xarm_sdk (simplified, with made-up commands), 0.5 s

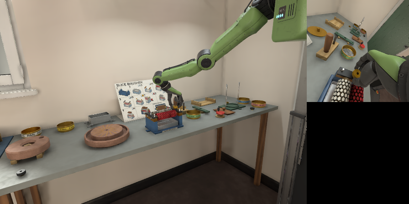R 420 -480 127, -1 -1 -100, -98 -22 1, 27, tips 14 27 124, 24 68 126, 6 69 125, -10 43 56. Base. Camera 627 599 438, -6 -97 -25, -100 8 -5
arm.set_servo_cartesian([419.7, -479.5, 126.7, 179.2, -0.2, -77.5])
arm.set_gripper_position(236)
arm.move_thumb(14.3, 26.7, 124.4)
arm.move_index(23.9, 67.8, 125.7)
arm.move_middle(5.9, 68.9, 125.4)
arm.move_ring(-9.9, 43.1, 56.0)
base.move(0.0, 0.0, 0.0)

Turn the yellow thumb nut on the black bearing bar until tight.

arm.set_servo_cartesian([417.6, -478.5, 127.5, 185.1, 0.6, -37.3])
arm.set_gripper_position(274)
arm.move_thumb(14.1, 24.2, 124.4)
arm.move_index(23.3, 70.1, 125.7)
arm.move_middle(5.9, 70.7, 125.2)
arm.move_ring(-9.9, 42.1, 61.0)
